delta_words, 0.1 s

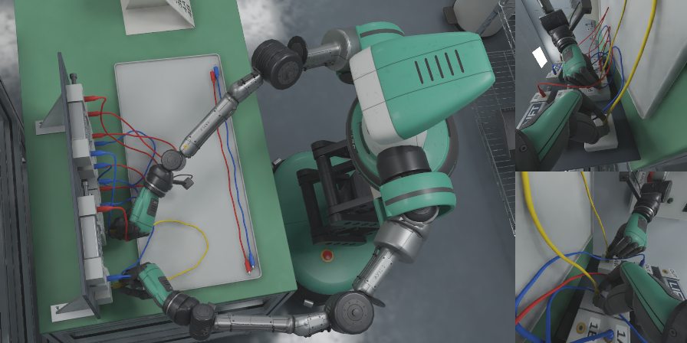R -138 1519 421, -82 52 -22, 21 -8 -97, 0, tips 15 35 125, 16 56 126, 6 45 63, -10 43 56, -22 41 51. L -108 1519 295, -85 52 -5, 17 20 -96, 0, tips 16 -36 125, 18 -56 126, 7 -45 63, -10 -43 56, -22 -42 51. Base. Camera 1592, 12 93 36, 99 -13 0

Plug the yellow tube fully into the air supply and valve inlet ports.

R left 4 down 1 tipaway 0 close 1t501517494i503484494m500500500r500500500l500500500 L left 4 down 2 near 1 tipaway 0t501484495i501516494m500500500r500500500l500500500 B500500500
